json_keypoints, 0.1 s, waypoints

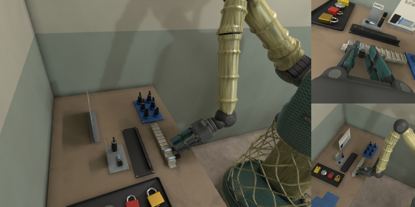R 735 -173 51, 85 -11 -51, -13 -99 0, 27. Base. Camera 1097 240 676, -39 -69 -61, -90 43 9
{"arm": {"points": [632.4, -160.0, 112.3, 738.1, -149.9, 51.4, 731.8, -196.8, 51.2]}, "base": [0.0, 0.0, 0.000]}

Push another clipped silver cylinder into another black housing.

{"arm": {"points": [642.2, -161.1, 106.3, 747.8, -151.4, 45.5, 741.7, -197.4, 45.3]}, "base": [-0.1, 0.0, 0.000]}
